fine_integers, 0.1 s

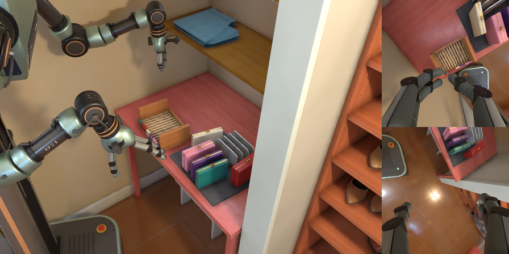R 362 -265 398, 40 0 -91, 91 -5 40, 126, tips 0 -75 146, 12 74 147, -12 74 147. L 517 318 340, 5 4 -100, -22 -97 -5, 9, tips 0 14 146, 12 -13 147, -12 -13 147. Base. Camera 352 -1013 1185, 16 73 -66, 98 -21 0
36197,-26529,39801,20433,19484,4338,12610,0,-7490,14558,1152,7365,14673,-1151,7365,14673,51675,31806,34019,-30770,3441,-682,949,0,1388,14567,1151,-1272,14653,-1151,-1272,14653,0,0,0

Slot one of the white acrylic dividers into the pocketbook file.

36000,-26380,39928,20415,19473,4340,12610,0,-7487,14560,1151,7360,14675,-1152,7360,14675,51497,31958,34108,-30773,3440,-701,980,0,1354,14504,1151,-1308,14666,-1151,-1308,14666,816,-481,-16
